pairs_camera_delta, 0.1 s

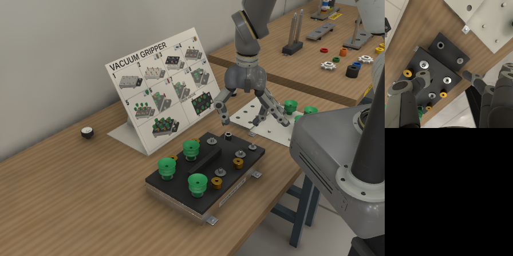R 143 -27 1066, 0 83 56, 100 2 -2, 65, tips 0 -45 176, 30 121 161, 0 43 178, -30 121 160. Base. Camera 1510, 0 -83 -56

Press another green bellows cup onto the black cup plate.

position x=+54 y=-17 z=+26 rotation rx=+0.1 ry=+0.3 rz=-0.3 grip=-1 thumb thumb_x=+0 thumb_y=-1 thumb_z=+0 index index_x=+0 index_y=+4 index_z=-4 middle middle_x=+0 middle_y=+0 middle_z=+0 ring ring_x=+0 ring_y=+4 ring_z=-4 | base forward=+0 left=+0 turn_left=+0.0
